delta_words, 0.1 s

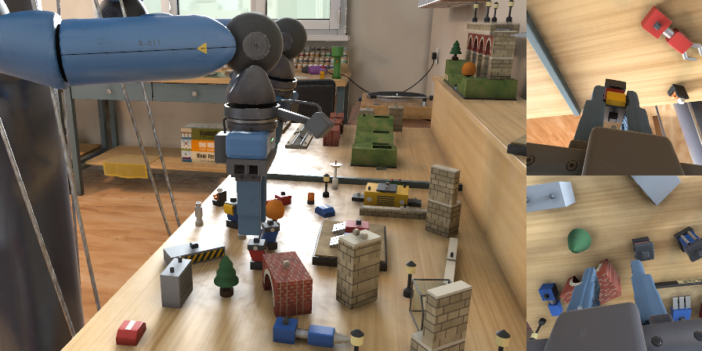R -14 250 634, 0 100 -1, 14 1 99, 37. L 4 248 1004, -17 98 12, -57 0 -83, 23. Base. Camera 1138, 0 29 96, 100 0 0

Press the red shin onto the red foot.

R right 0 L right 20 up 2 near 31 cw 21 close 23 B500500500
